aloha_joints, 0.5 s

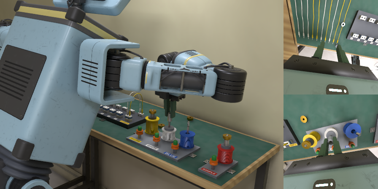R joints 112 57 -88 135 -100 89 -103, 388 -219 120, 11 1 -99, 1 -100 -1, 16. L joints 132 82 -100 132 94 -92 50, 360 365 161, -1 0 -100, 0 -100 0, 39. Torso joints 395. Base. Camera -641 -1011 605, 70 64 -30, 68 -73 3
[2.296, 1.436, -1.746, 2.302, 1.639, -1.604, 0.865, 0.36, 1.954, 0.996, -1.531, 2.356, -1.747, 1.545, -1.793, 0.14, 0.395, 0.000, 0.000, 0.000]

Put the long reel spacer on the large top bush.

[2.296, 1.436, -1.746, 2.302, 1.639, -1.604, 0.865, 0.36, 1.909, 0.993, -1.556, 2.349, -1.809, 1.517, -1.792, 0.00, 0.395, 0.000, 0.000, 0.000]
